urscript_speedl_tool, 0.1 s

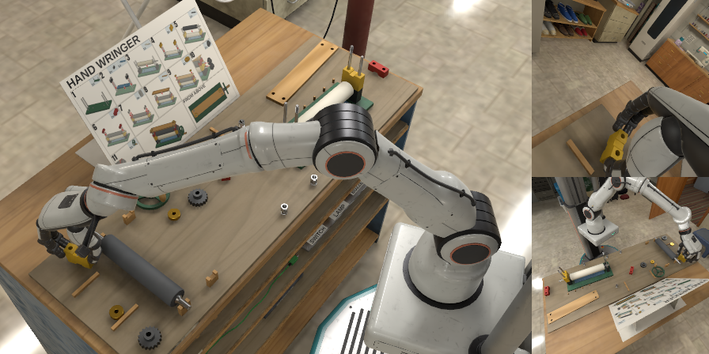R -394 1117 690, 0 100 0, -94 0 33, 50, tips 22 30 176, 34 101 178, 9 102 177, -14 57 90, -30 56 81. Camera 1172, 1 78 63, 100 -1 0

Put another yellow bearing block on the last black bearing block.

speedl(in_tool([-0.004, -0.003, -0.007, 0.00, 0.00, 0.00]), a=5)
rq_move(190)
set_thumb([0.000, 0.000, 0.000])
set_index([0.004, -0.010, -0.002])
set_middle([-0.008, -0.014, -0.004])
set_ring([0.000, -0.001, -0.014])
set_little([0.000, 0.000, -0.009])
